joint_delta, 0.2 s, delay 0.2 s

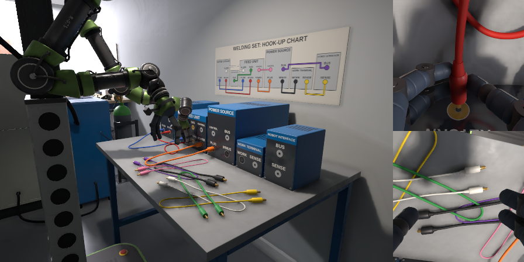R joints 3 -42 139 -37 -80 -107, 234 -290 1009, 6 2 -100, -30 95 0, 84, tips 0 -51 146, 12 50 147, -12 50 147. L joints -23 18 59 -41 -84 -61, 566 103 855, 18 -1 -98, 8 100 0, 10, tips 0 14 144, 12 -13 146, -12 -13 146. Torso joints 794. Base. Camera -149 -1044 1230, 55 80 -22, 82 -57 0

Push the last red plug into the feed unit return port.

R500500500500500500501t500500500i500501500m500501500 L508529456494524503490t500477488i500521490m500521489 B500500500
